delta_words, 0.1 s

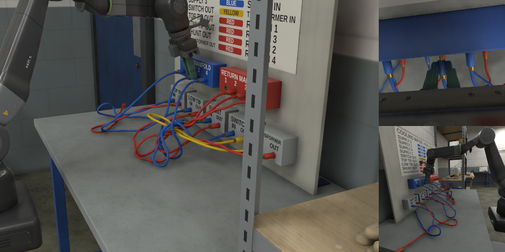R 10 283 1381, 27 95 14, 44 1 -90, 13. Base. Camera 498, 0 31 95, 100 -1 0

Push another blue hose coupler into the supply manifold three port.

R right 2 down 1 away 1 cw 1 close 13 B500500500
